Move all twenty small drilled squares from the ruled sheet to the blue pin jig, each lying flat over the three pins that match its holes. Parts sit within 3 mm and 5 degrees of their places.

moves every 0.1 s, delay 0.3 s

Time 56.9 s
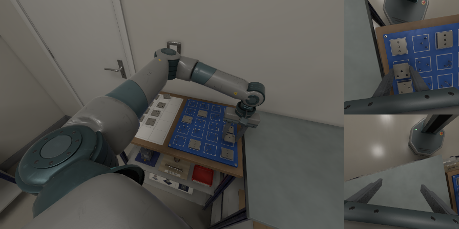C545 R644585252500600500427500569128e632488172 L573636343499600500405499533050e495554373 E544544

L498504499
L497508499
L497512499
L498512500
L499509500
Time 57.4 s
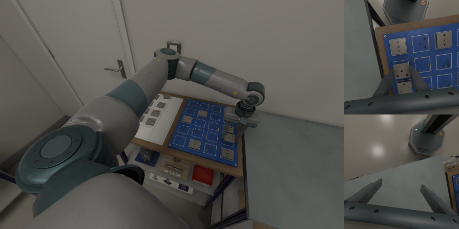C545 R644585252500600500427500569128e632488172 L573636343499600500405499533050e495554373 E544544

L499507500500500499510
L499503500500500500509
hold
hold
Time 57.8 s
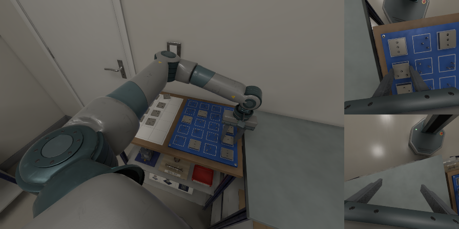C545 R644585252500600500427500569128e632488172 L573640343500600500405500533050e495557373 E544544

hold
L498499499
hold
hold
